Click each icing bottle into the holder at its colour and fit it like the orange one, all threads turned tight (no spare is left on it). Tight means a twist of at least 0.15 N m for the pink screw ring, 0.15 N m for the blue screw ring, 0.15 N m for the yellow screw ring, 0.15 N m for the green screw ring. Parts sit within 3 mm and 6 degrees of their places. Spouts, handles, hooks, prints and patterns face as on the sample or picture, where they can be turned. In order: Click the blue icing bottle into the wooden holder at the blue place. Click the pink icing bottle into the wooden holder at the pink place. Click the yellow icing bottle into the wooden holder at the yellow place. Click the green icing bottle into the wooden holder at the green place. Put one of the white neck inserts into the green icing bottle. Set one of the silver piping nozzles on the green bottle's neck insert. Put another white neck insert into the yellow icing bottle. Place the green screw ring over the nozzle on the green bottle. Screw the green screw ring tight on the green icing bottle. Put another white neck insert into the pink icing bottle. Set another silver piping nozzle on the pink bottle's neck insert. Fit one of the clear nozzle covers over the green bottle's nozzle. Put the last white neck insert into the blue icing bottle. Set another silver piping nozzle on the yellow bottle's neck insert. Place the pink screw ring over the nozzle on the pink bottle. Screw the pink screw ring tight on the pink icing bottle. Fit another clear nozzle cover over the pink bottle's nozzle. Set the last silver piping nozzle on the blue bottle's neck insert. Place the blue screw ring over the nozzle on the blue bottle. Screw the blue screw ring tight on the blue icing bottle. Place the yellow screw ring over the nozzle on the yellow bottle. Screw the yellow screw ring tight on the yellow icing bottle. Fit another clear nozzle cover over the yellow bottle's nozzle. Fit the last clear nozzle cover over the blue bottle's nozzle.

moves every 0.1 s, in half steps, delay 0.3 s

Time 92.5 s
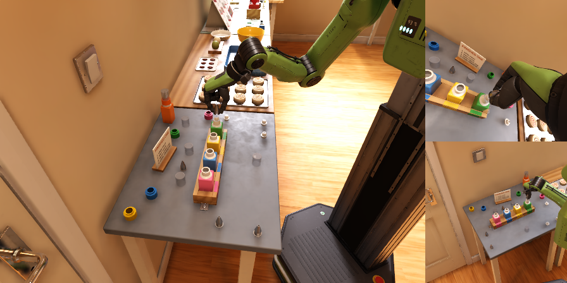C541 R497629438500600500404500528006t515531624i516559625m507546563r490544555e578611468

hold
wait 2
R501502498500498500500
R501506498
R501510498500498500500
R501512498500498500500
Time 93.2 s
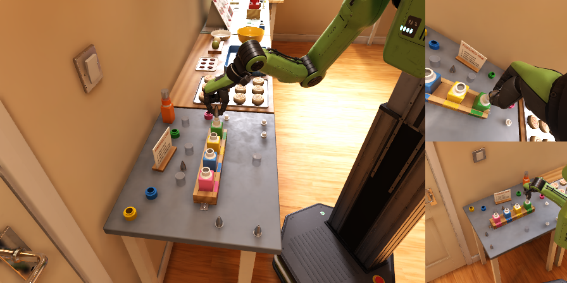C541 R497630438500600500404500528006t515531624i516559625m507546563r490544555e579611468

R501512498500498500500
R500510500500498500500
R500510500500498500500
R500512500500498500500
R501508498500498500500
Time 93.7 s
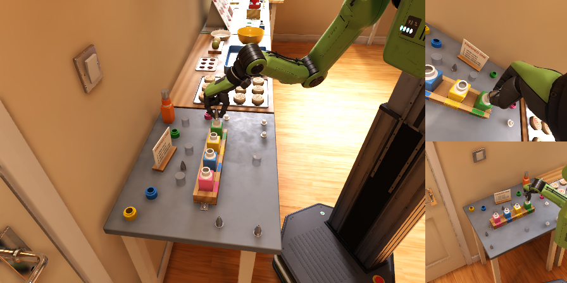C541 R497633438500600500403500526006t515531624i516559625m507546563r490544555e580611468

R501504498
R500500500
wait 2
Rt501507498i501494498
Rt500501500i500499500
Rt500498500i500501500
